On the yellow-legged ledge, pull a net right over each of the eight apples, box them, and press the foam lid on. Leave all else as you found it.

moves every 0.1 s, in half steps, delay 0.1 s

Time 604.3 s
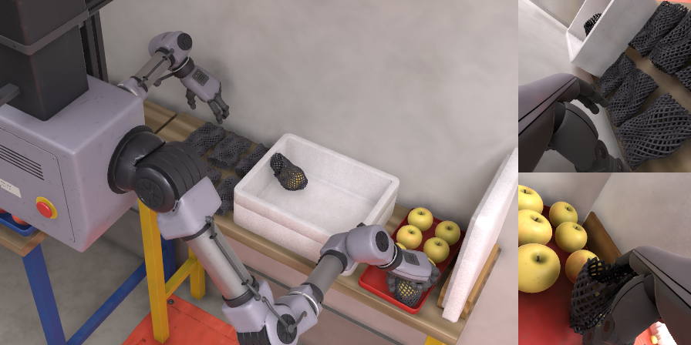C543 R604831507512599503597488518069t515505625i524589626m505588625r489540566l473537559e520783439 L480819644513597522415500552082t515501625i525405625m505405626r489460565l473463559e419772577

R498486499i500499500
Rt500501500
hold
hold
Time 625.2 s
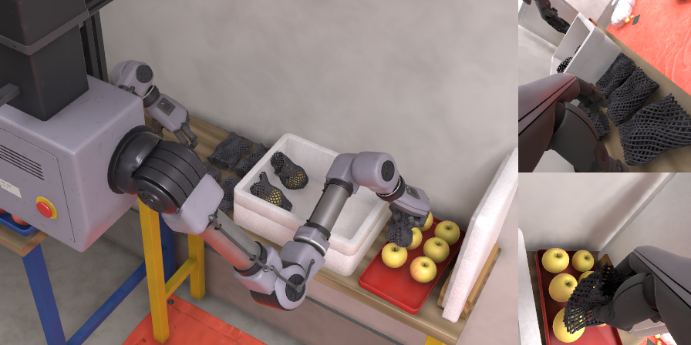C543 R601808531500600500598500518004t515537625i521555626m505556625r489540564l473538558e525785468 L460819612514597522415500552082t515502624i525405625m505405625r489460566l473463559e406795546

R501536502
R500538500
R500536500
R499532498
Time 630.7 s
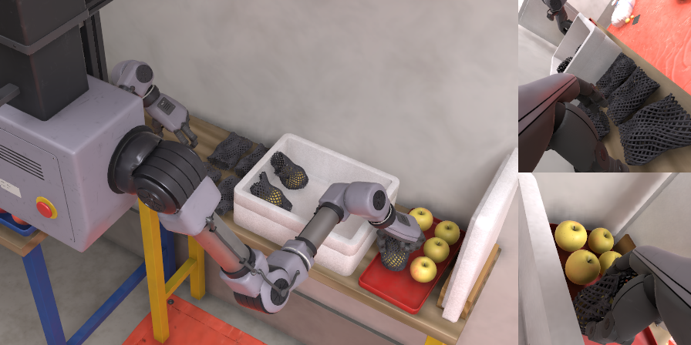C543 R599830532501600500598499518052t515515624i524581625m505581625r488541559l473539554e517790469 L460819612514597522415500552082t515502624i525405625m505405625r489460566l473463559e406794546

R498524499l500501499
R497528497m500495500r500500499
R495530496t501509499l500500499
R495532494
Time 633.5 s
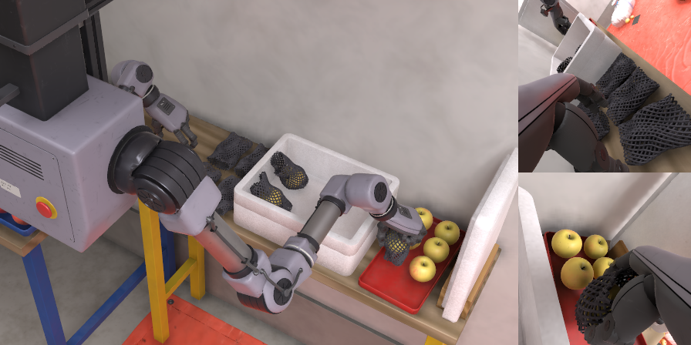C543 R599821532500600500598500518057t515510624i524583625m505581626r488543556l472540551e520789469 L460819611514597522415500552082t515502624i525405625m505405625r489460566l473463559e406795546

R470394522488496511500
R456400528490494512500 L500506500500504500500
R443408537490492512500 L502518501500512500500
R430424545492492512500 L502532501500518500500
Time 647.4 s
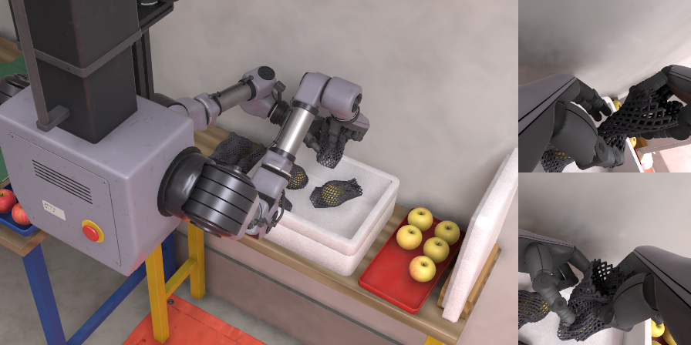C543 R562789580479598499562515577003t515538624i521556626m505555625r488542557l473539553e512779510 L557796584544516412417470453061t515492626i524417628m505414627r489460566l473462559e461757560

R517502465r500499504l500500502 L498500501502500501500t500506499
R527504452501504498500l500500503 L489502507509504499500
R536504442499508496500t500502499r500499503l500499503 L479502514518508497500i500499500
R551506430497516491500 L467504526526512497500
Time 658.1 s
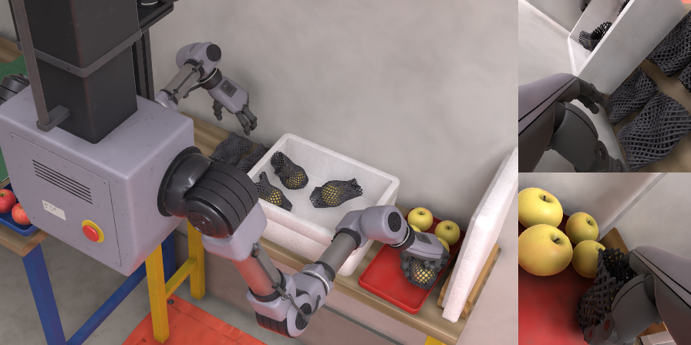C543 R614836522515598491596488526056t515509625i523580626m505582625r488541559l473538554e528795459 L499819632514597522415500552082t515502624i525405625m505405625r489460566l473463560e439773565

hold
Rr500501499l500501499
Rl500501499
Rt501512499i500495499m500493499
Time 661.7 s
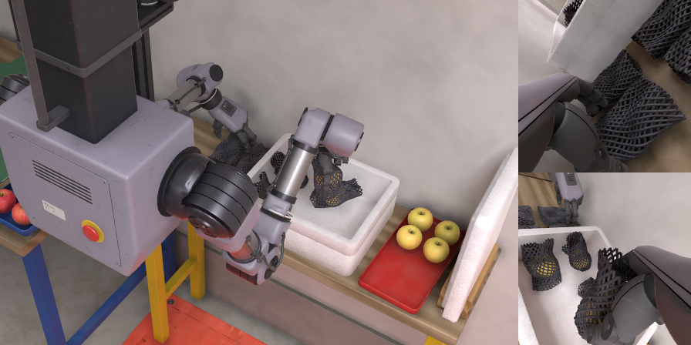C543 R553794556501600493495507600055t515510624i523579625m505582626r488543556l472540551e512792490 L499836632512597523412500548082t515502624i525405625m505405625r489460566l473463560e439773565

R458500535510470503500
R472500525508480502500 L500502500
R486500512504490501500
hold
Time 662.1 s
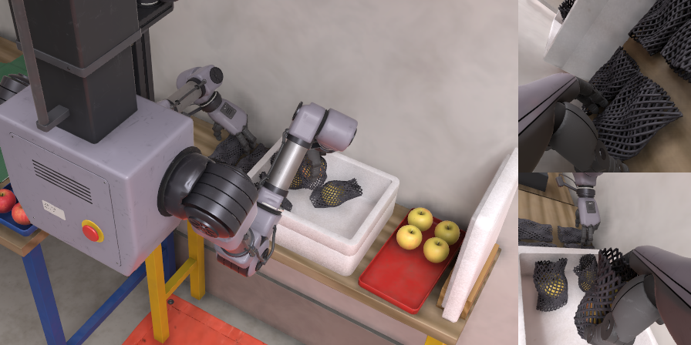C543 R545794563500600500476500597055t515510624i523579625m505582626r488543556l472540551e507791494 L499838632512597523412500548082t515502624i525405625m505405625r489460566l473463560e440772565

hold
R501504498 Lt500499500i500501500
R500520500 Lt500496500i500504500m500504500
R500542500 Lt500493500i499508500m500507500
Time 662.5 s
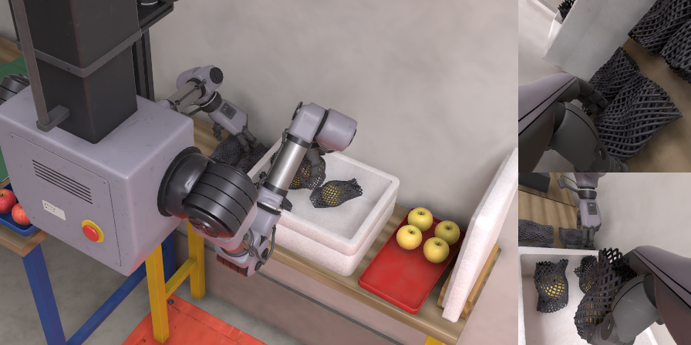C543 R545795563500600500476500597055t515510624i523579625m505582626r488543556l472540551e507791494 L499838632512597523412500548080t515500624i525406625m505405625r489460566l473463560e440772565

R500574500 Lt500490500i499510500m500510500
R500596500 Lt500489500i499510500m500511500
R500608500 Lt500489500i499510500m500511500
R500606500 Lt500489500i499511500m500511500
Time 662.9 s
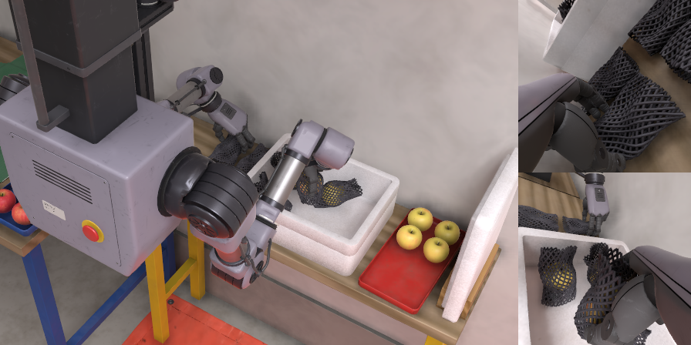C543 R545813563500600499476501597055t515510624i523579625m505582626r488543556l472540551e504795486 L499838632512597523412500548054t515488624i524419625m505419625r489460566l473463560e440772565

R500576500502500499500 Lt500490500i499511500m500511500
R500552500 Lt500491500i499511500m500511500
R500534500 Lt500490500i499511500m500511500
R500532500 Lt500490500i499511500m500511500
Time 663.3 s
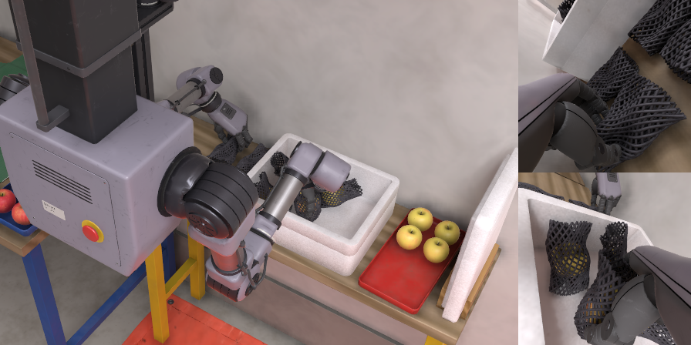C543 R545826563500600500476500597055t515510624i523579625m505582626r488543556l472540551e502796482 L499838632512597523412500548029t515476625i522433626m505433625r489460566l473463560e439772565

R500524500 Lt500490500i499505500m500505500
R500520500 Lt500496500i500504500m500505500
Lt500496500
Lt500497499i500503499m500503499r500500499
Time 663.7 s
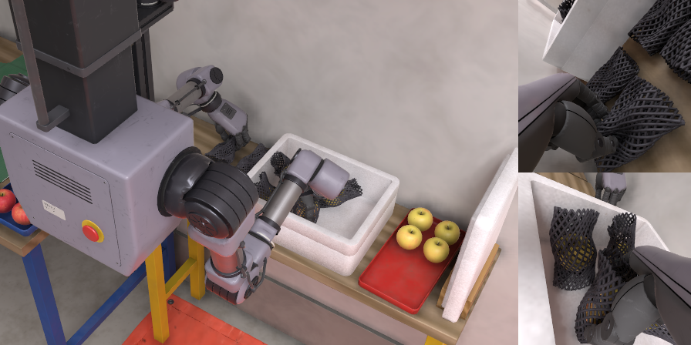C543 R545830563500600500476500597055t515510624i523579625m505582626r488543556l472540551e502797481 L499838632512597523412500548014t515468625i522439626m505440626r489460566l473463560e440772565

Lt501492497i500506498m500504498r500500498l500500498
Lt501490497i499507498m500505498r500500497
R500500500 Lr500500497l500500497
Lt500494498m500503499r500500497
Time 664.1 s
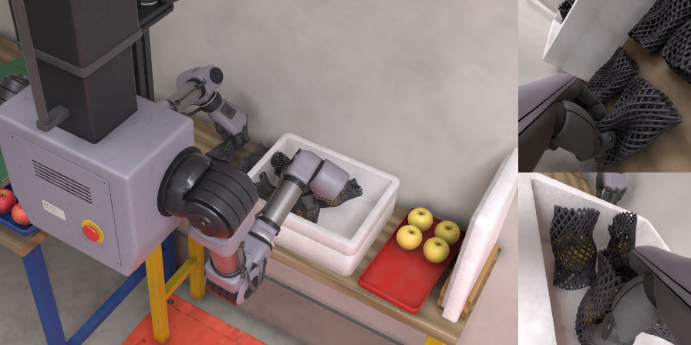C543 R545830563500600500476500597055t515510624i523579625m505582626r488543556l472540551e502797481 L499838632512597523412500548003t515462623i521444624m505444624r489460563l473463557e440772565

Rt500508500i500499500m500496499r500499502l500499502 Lt500496499r500500497l500500498
R500498500t500498501i501508501m500505500r500498506l501498505 Lt500498500i500502500m500501500r500500497l500500498
R500494500t500490500i501514500m500511500r500499507 L500490500t501500500i500501500m500500501r500500497l500500498
R500492500t500489500i501513500m500511500r500499506l500499505 L500476500r500499498l500499498
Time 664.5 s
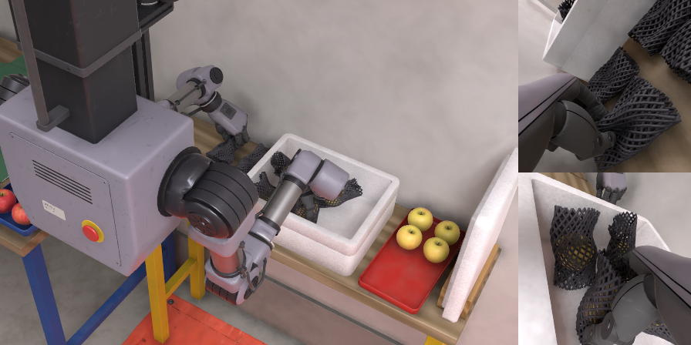C543 R545830563500600500476500597061t515509625i524584626m505586626r488541560l473538554e502797481 L499838632512597523412500548003t515462623i521444625m505444624r489460560l473462555e440772565

R500486500t500491499m500508499r500499505l500499505 L502460499496498499500t500501500r500498500l500499499
R500476500t500496500m500503500 L503448497492496500500r500499502l500499501
R502448501t500499500 L509444490481492500500t500501501r500500503l500500502
R502420501 L513444483472486504500l500500502
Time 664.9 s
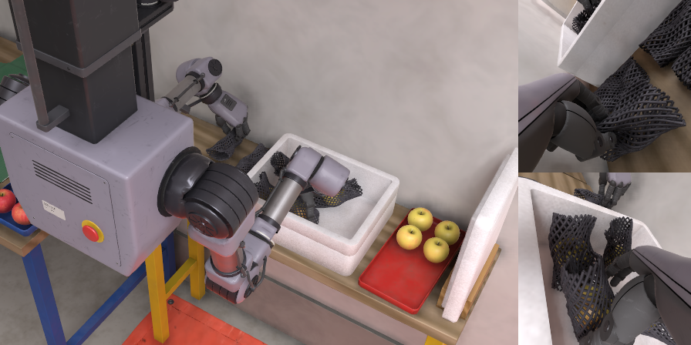C543 R545824563500600500476500597081t515498625i525594626m505595626r489540566l473537560e502796482 L499828631512598517411502545005t515464623i521444625m505444625r488459561l473462555e439773565

R501398502 L522452475465484504500i500500501m500499500r500501502l500500502
R501396502499502502500 L526460468465484504500
R510400507498514506500 L528468463463482503500m500501500r500500502
R521410513495526509500 L530468463463482503500i500501499m500501500l500501501
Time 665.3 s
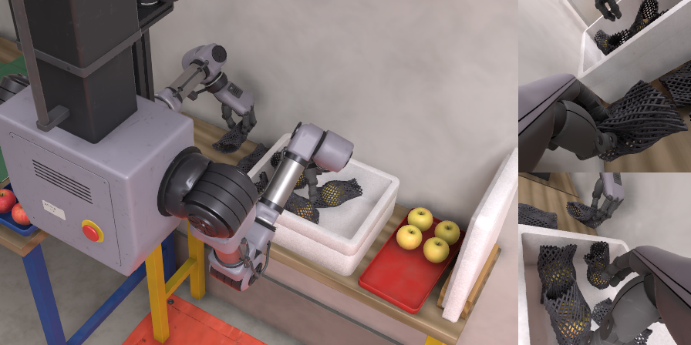C543 R546804563499600500480500598081t515499625i525594626m505595626r489540566l473537560e505793489 L504819624508600495406509532006t515464624i521444626m505443625r489460563l473461557e442769566

R532420520495536509500 L530472463463482503500
R536430528495540509500 L532472464465482504500
R535438529495540509500 L533474462465482504500t500499500
R535442529495538509500 L534474464465484504500l500500501
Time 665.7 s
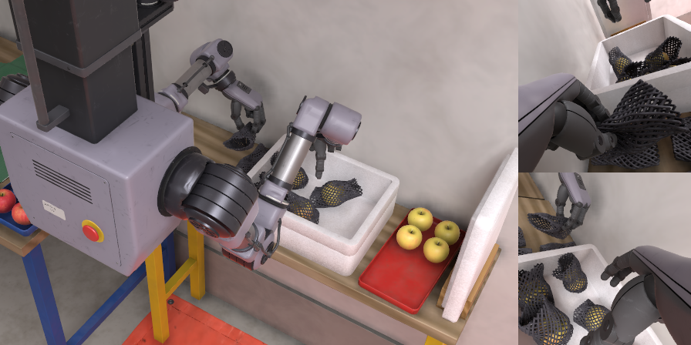C543 R552789568492600498506503600081t515499625i525594626m505595626r489540566l473537560e511787499 L511813615507595471402512517005t515464624i521444625m505444625r489459564l473462558e445767567

R534442531496540507500 L535474469464482502500r500501501
R536442532496540507500 L534472471466482502500
R534442531496540507500 L534474471466480502500
R536444528494540505500 L535474473466480502500
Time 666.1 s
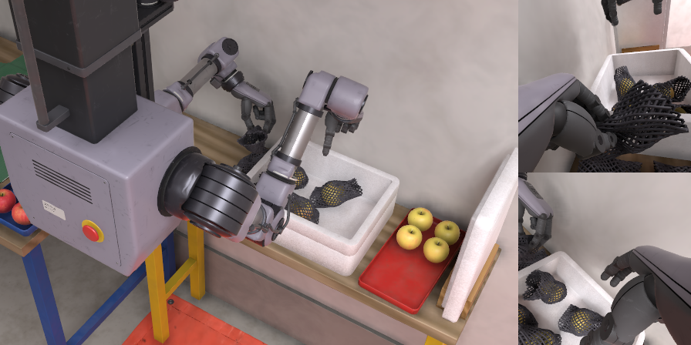C543 R558778574486599498530506595081t515499625i525594626m505595626r489540566l473537560e515781507 L517808609509587452401513504005t515464624i521444625m505444625r489460565l473462558e447765567

R533444529496540505500 L534478477466478502500
R533444529496540505500 L533478481468478503500
R528452523496532505500 L535482481468478503500
R520466517497524503500 L537484480466480502500
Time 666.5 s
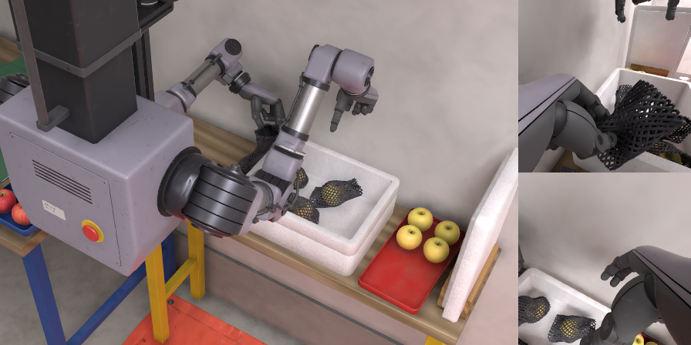C543 R566766580481598499557511582081t515499625i525594626m505595626r489540566l473537560e521769517 L525802603517572433402509484005t515464624i521444625m505444625r489460565l473462559e449764566

R510482507499514502500 L539486483465478504500
R503494503 L538486484467478505500
L541486488468480503500
L541486488468480503500
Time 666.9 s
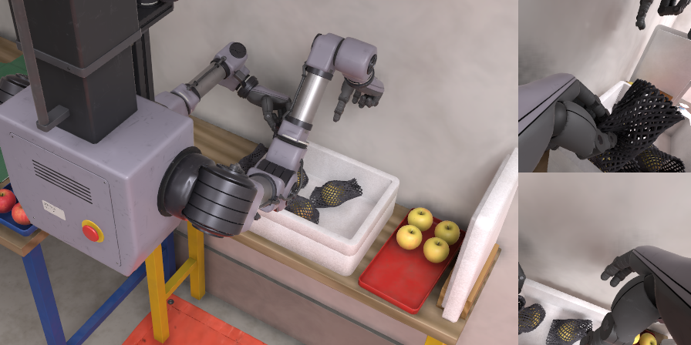C543 R567764581480598500561512578081t515499625i525594626m505595626r489540566l473537560e522767519 L533799599526555421405500468005t515464624i521444625m505444625r489460565l473462559e451763565

L543488484466480502500
L541492477465480504500
L538496470466482502500
L540496466464482502500
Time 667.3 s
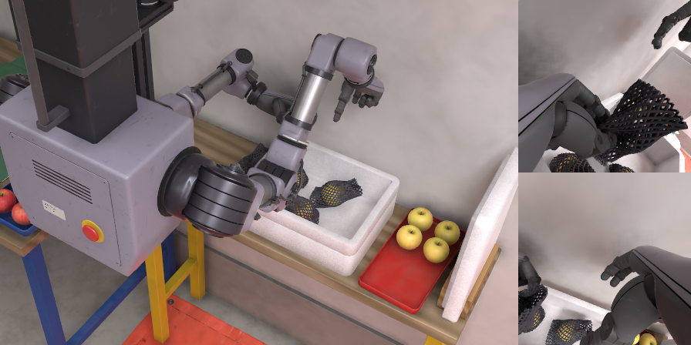C543 R567764581480598500561512578081t515499625i525594626m505595626r489540566l473537560e521767519 L542796595536536414410489457005t515464624i521444625m505444625r489460565l473462559e453763563

L536500463464484502500
L534502462466486502500
L531502468470486501500
L522502475477490501500
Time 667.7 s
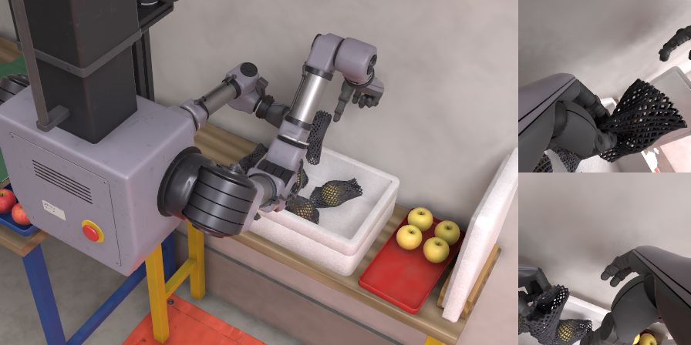C543 R567764581480598500561512578081t515499625i525594626m505595626r489540566l473537560e521767519 L550795587545516412415476452005t515464624i521444625m505444625r489460565l473462559e455767557

L512500487487494500500
hold
hold
hold
R496508499499502502500t500498500i500503500m500503500 L506502502507504511500
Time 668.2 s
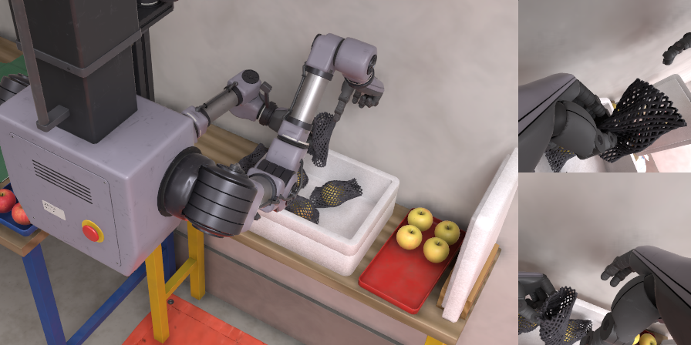C543 R567764581480598500561512578081t515499625i525594626m505595626r489540566l473537560e521767519 L551795585547511413417473451005t515464624i521444625m505444625r489460565l473462559e455768555

R492518500498504506500t500494500i501506500m500506500 L511502504512510522500
R487530502499506510500t500491499m500509499 L517500507515514527500
R485540502498506512500t500492498i501508498m500509499 L515500507513512525500
R483552501499506510500i501506499m500506500 L507500504509508517500
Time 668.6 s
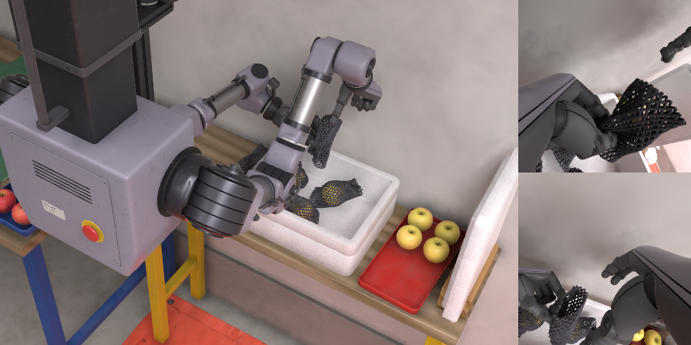C543 R565768581476597500563516576095t515491624i525600626m505602625r489540566l473537560e520770517 L553796586539524411418465455005t515464624i521444625m505444625r489460565l473462559e461757560

R481560500500504506500
R481562500
R483558501
R487552502
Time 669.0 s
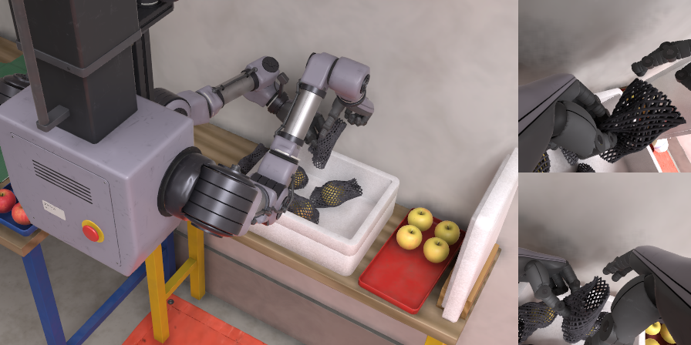C543 R561780581472596501564518575096t515488623i526606624m505607626r489540566l473537560e515776513 L554796586535528411419462456005t515464624i521444625m505444625r489460565l473462559e462755561

R489548503
R491536503
R493528502
R498516501
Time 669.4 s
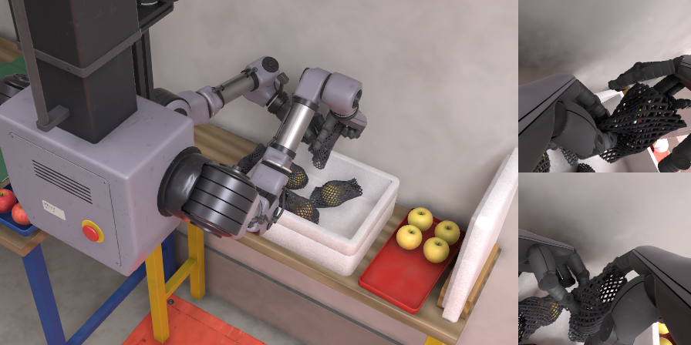C543 R559788582472596501564518575096t515488623i526606624m505607626r489540566l473537560e511779511 L554796586535528411419462456005t515464624i521444625m505444625r489460565l473462559e462755561

hold
hold
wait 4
Rt500509502i499493502m500496500
Rt500512502i499490502m500493500
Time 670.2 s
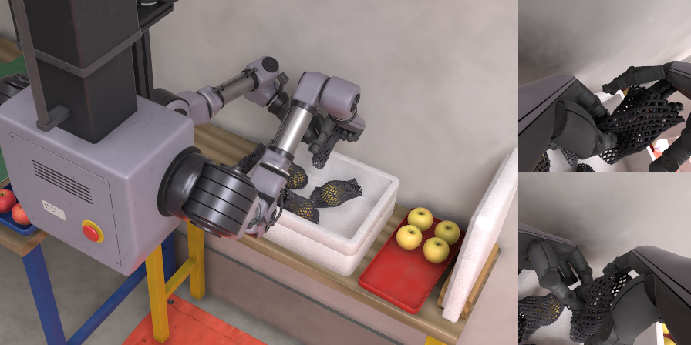C543 R559790582472596501564518575096t515488623i526606624m505606626r489540566l473537560e511779510 L554796586535528411419462456005t515464624i521444625m505444625r489460565l473462559e462755561

Rt500514501i499488501m500490500
Rt500512500i499490500m500490500
Rt500510500i499491499m500489500
Rt500510500i499491500m500489500
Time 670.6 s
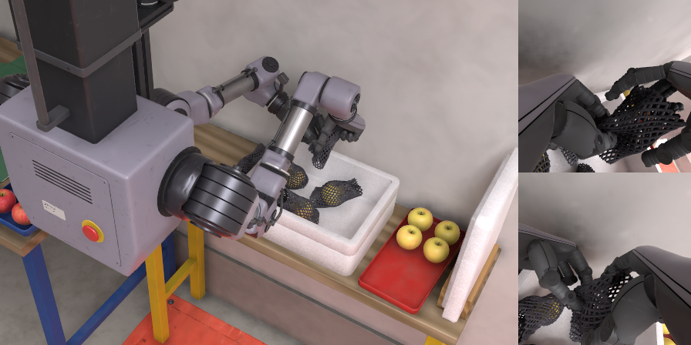C543 R559790582472596501564518575073t515505624i524591626m505594626r489540566l473537560e511779510 L554796586535528411419462456005t515464624i521444625m505444625r489460565l473462559e462755561

Rt500510500i499490500m500489500
Rt500511500i499490500m500489500
Rt500510500i499490500m500489500
Rt500509500i499490500m500489500
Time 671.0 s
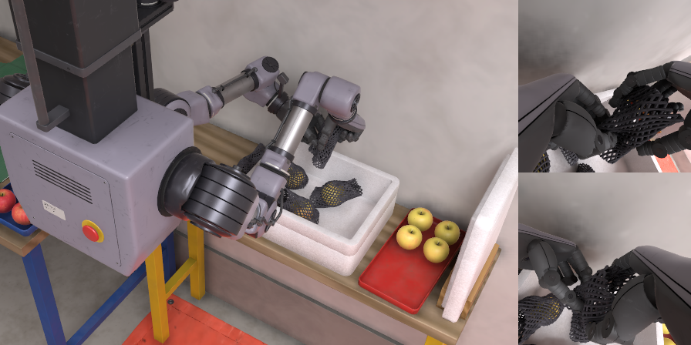C543 R559790582472596501564518575047t515517625i523578626m505580626r489540566l473537560e511779510 L554796586535528411419462456005t515464624i521444625m505444625r489460565l473462559e462755561

Rt500509500i499489500m500489500
Rt500510500i499489500m500490500
Rt500511500i499489500m500489500
Rt500505500m500494500
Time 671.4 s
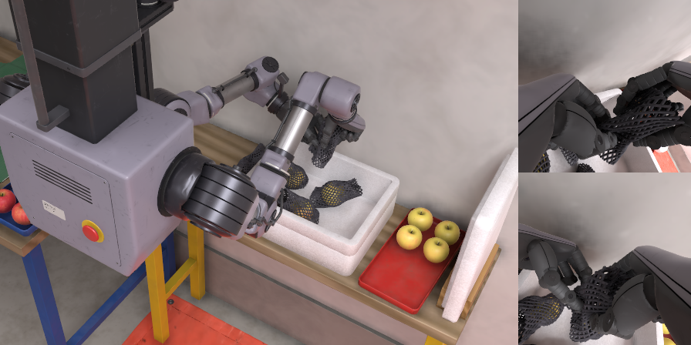C543 R559790582472596501564518575022t515529625i522565626m505567626r489540566l473537560e511779510 L554796586535528411419462456005t515464624i521444625m505444625r489460565l473462559e462755561

Rt500504499i499494499m500494499
Rt501508497i500494498m500496498
Rt503523491i499488495m500489495r500500497l500500498
Rt504533484i499483492m500485492
